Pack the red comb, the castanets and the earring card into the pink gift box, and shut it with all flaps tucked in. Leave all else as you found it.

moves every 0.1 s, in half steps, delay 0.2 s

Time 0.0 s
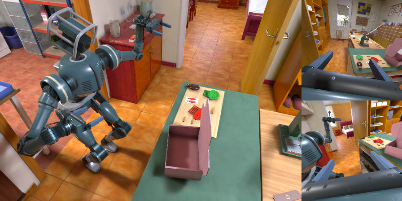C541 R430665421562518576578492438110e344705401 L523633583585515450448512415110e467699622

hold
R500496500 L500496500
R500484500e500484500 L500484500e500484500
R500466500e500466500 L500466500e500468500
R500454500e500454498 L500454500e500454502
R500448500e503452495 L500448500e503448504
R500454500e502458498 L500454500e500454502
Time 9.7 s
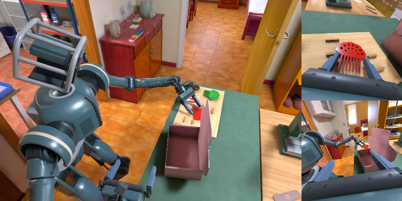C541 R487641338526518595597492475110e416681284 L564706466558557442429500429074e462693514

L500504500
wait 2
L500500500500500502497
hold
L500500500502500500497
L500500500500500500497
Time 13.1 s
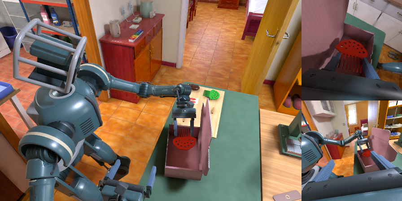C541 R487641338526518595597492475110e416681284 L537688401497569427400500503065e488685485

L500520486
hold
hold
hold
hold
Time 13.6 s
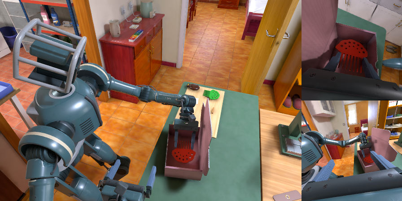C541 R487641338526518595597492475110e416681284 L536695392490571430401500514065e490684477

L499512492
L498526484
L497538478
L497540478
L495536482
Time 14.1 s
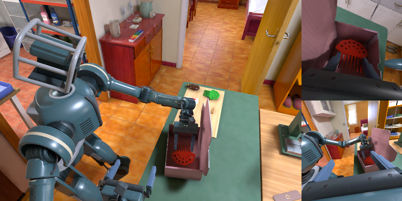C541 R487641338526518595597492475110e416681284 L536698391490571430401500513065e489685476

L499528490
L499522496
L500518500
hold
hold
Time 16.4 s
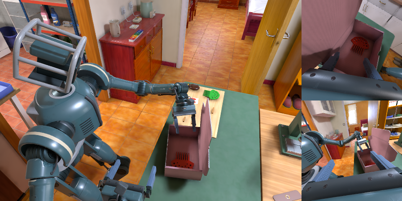C541 R487641338526518595597492475110e416681284 L541690411511568428401500485074e483687493

L526484603496472499500e462498554
L526488605496474499500e462494554
L528492605496476499500e463492550
L528500605496478499500e464492544
L528504607498478498500e466492540
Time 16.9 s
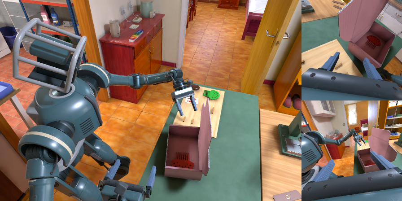C541 R487641338526518595597492475110e416681284 L548685439531565431409500459074e473686510

L528508605498480498500
L528510603498480498500
L530512605498480498500
L528516605498478498500
L528516607497476496500
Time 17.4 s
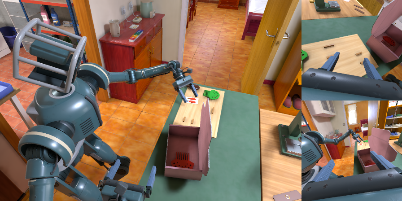C541 R487641338526518595597492475110e416681284 L556686471547562437420500440074e464684520

L528516605497476496500
L528518605497474496500
L530518607497470496500e487500508
L530520605497468496500e492504503
L529528599497468496500
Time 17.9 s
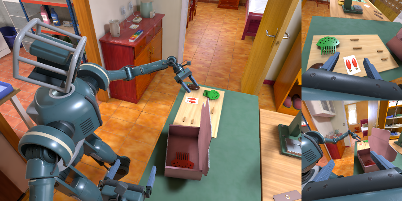C541 R487641338526518595597492475110e416681284 L564691500562558447435500424074e458681526

L526536589499472496500
L517538562499480496500
L509534535500488498500
L504522514500494500500
hold
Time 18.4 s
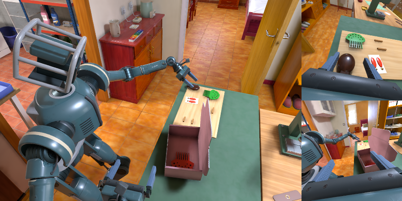C541 R487641338526518595597492475110e416681284 L570699522575555462455500411074e457683526

hold
hold
L506508501500498500500
L512516502500496500500
L510520500
L504520501
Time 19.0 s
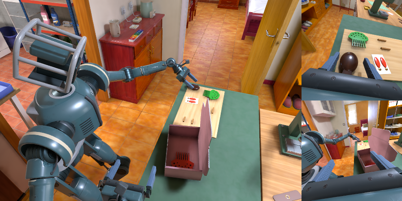C541 R487641338526518595597492475110e416681284 L571701523575555464457500410074e457684525

L502520500
L500518500
L500510500
hold
L500500500
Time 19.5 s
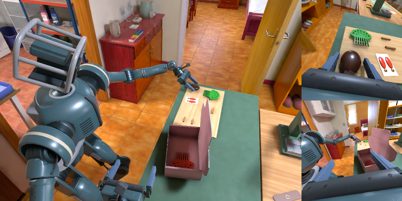C541 R487641338526518595597492475110e416681284 L572707523576555465458500409074e458685524

hold
L500500500500500500497
hold
hold
L500500500500500500497
hold
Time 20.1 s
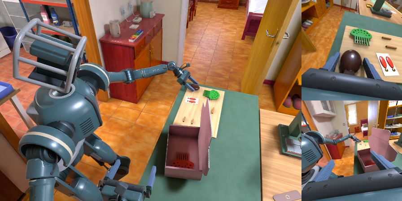C541 R487641338526518595597492475110e416681284 L572707523576555465458500409071e458686523

L500500500500500500497
hold
L500500500500500500497
hold
L500500500500500500497
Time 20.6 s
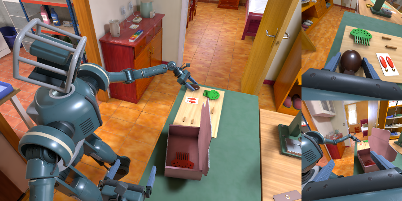C541 R487641338526518595597492475110e416681284 L572707523576555465458500409065e458686523

hold
hold
L500500500500500500497
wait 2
L497482490500502500500
L492464477500506500500
L485454452502512502500
L477454427503518504500
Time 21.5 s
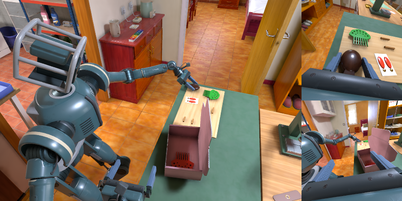C541 R487641338526518595597492475110e416681284 L572704522575555464457500410061e458685524

L470468409503524504500e496500503
L466486398503528506500e499508494
L466496392503530506500
L464494392503532506500
L464490394503532506500
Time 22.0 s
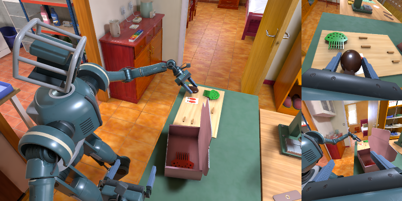C541 R487641338526518595597492475110e416681284 L565697499565559452440500420061e456684525

L464486396505534505500
L464480398505534505500
L465474400505536505500
L467472402507536505500
L469470404509536505500e549498460
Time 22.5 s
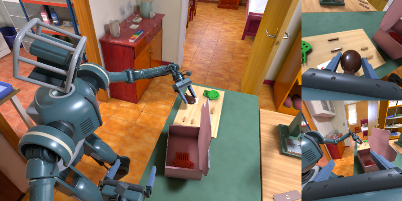C541 R487641338526518595597492475110e416681284 L555693471545564438419500442061e461684522

L469470404509534505500
L471472399509534503500
L473480399510532502500
L475490399511530504500
L476498396513526504500
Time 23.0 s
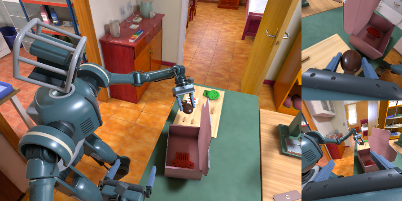C541 R487641338526518595597492475110e416681284 L547686444521571433404500471061e474683512

L478504396514524502500
L481510398516526502500
L481516402518528501500
L484522409520528499500e534484418
L486528423518524499500e525488423
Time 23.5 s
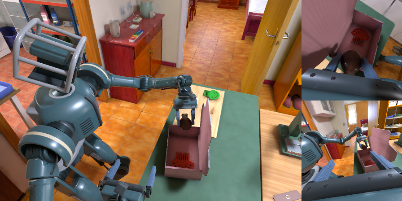C541 R487641338526518595597492475110e416681284 L541687417502581441400500496061e487679494

L490534445514518500500
L493534469510510499500
L498522488504504497500
hold
hold
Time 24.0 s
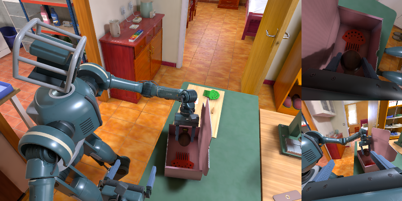C541 R487641338526518595597492475110e416681284 L538694401494588452401500512061e493676477

hold
L500512500
L500528498
L500538498
L500540500
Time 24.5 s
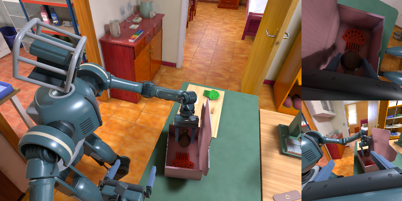C541 R487641338526518595597492475110e416681284 L538697401494588452401500513061e493677477

L500534500
L500528500
L500520500
L500514500
L500508500
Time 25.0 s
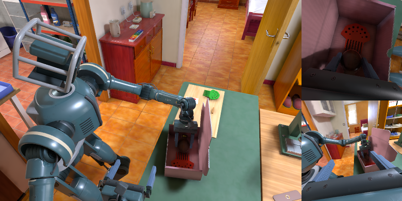C541 R487641338526518595597492475110e416681284 L538706401494588452401500513061e491681478

L500506500
hold
hold
L500502500500500500509
hold
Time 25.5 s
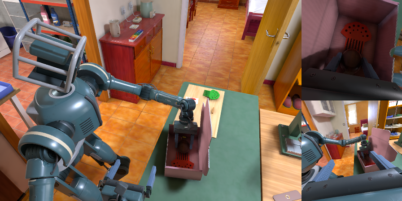C541 R487641338526518595597492475110e416681284 L538707401494588452401500513061e491682478

hold
hold
hold
hold
L500480502498498500500
L501458508496494501500
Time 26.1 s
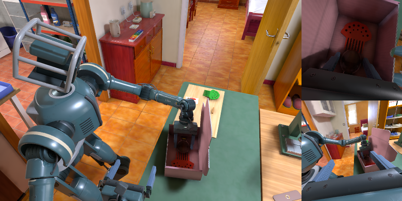C541 R487641338526518595597492475110e416681284 L538708401494588452401500513070e490682478

L505438518492484501500
L508432529488476502500
L510442537486472500500e490504540
L511456545484468498500e481514545
L514466553484466498500
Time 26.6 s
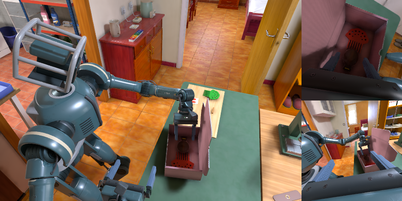C541 R487641338526518595597492475110e416681284 L539694406500584446400500499070e491679482

L517470560486466498500
L519476570488468498500
L520478578487468496497
L523486586489466496497
L523494586491466495500
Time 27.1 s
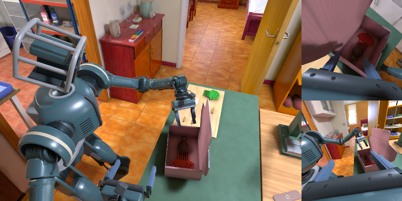C541 R487641338526518595597492475110e416681284 L543686422520576438405500469070e484682497

L523502586491466495500
L523510584491464495500e454514545
L523516584493464495500
L523518584493466495500
L525518585495466495500
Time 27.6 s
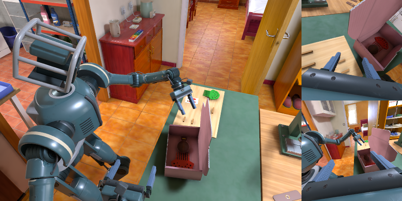C541 R487641338526518595597492475110e416681284 L549686445543569442420500440067e472685512

L525520585495464495500
L523518588495464495500
L523516588495464495500
L523516588497464492500
L523516586499464492500
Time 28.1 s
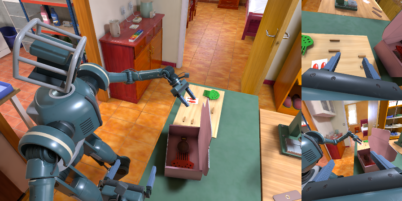C541 R487641338526518595597492475110e416681284 L555690466562564454441500419067e460686522

L522520582499466494500e473510508
L519528574497470494500
L514536553497478496500
L507534531500486498500
L504520514502492498500
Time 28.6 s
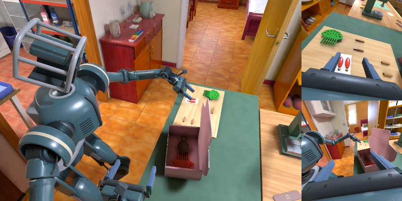C541 R487641338526518595597492475110e416681284 L561695488577559475469500405067e452687526

L501506504
hold
hold
L506514501
L510528500
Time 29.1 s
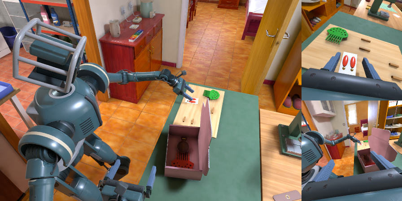C541 R487641338526518595597492475110e416681284 L562700492579558480476500403067e450689526

L510532500
L504528501
L500524500
L500520498
L500512500
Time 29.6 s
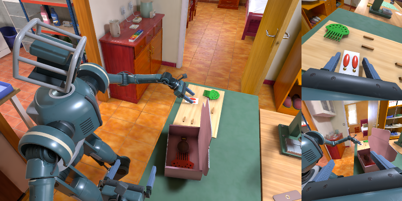C541 R487641338526518595597492475110e416681284 L564706492579558480476500403067e450691524

L500504500
hold
hold
L500502500500500502478
L500500500
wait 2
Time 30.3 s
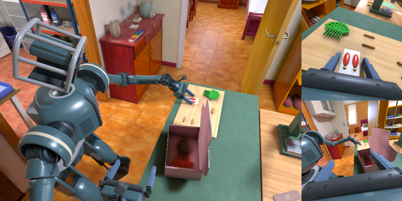C541 R487641338526518595597492475110e416681284 L564708492579558480476500403067e449692524

L500500500500500500492
hold
hold
hold
R510498502498500500460 L499480492500502500500
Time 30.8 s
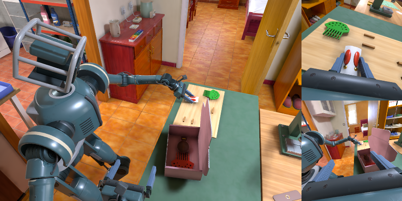C541 R487641338526518595597492475110e416681284 L564708492579558480476500403044e450692524

R521498505496500501460 L495460481500508500500
R535496507494498499460 L488446457500518500500
R546496509490498500460 L478448435500528502500
R556494512488498502460 L474458419500534502500
R563492513488498502460 L472472409500536502500
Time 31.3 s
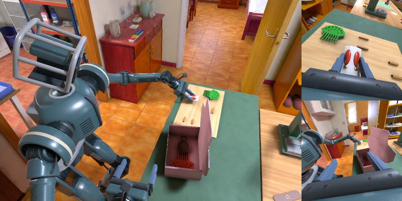C541 R491641339525520595597491476088e421679284 L562701487578558475469500405044e451689525

R567492514488498500500 L469480404500538502500
R567492514486498500500 L469478402500538500500
R567492514486498500500 L471476403500538500500
R569492512486498500500 L471474403500540502500
R569494512486498500500 L471478403500538502500
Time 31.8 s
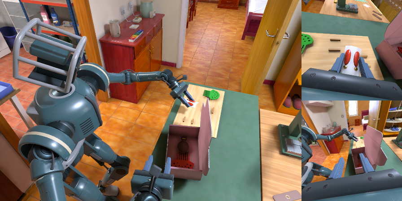C541 R508639342523531592597490479043e440672288 L555693463564559452440500420043e457688523

R567492512488498500500 L473480401500538500500
R565492514488498500500 L473486401500538500500e545510451
R565494514488498500500 L473490403500538500500e544510445
R563496517488498500500 L475494403500538502500
R560498521490500500500 L475498403500538500500
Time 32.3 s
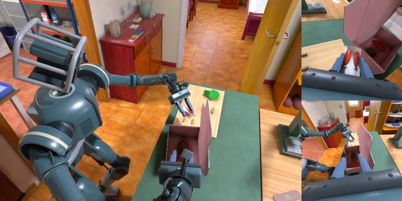C541 R526636345520542588598488483039e458662297 L547687437543560433416500446043e469689513

R554500524492500499500 L477502402500538500500
R549502529492500499500 L477506402500538500500
R545504532494500499500 L479508402500538500500
R541506532496500501500 L480510406500538500500
R537506533498500500500 L480516410500536500500
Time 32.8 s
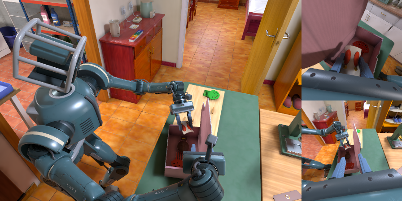C541 R542636351519550585598487486039e469650309 L540687410516561422402500479043e480689496

R533506531498500498500 L484524420500532500500
R526504524498500498500 L487532441500524500500
R517504516498500500500 L493534467500514500500
R509502509 L498522486500506500500
hold
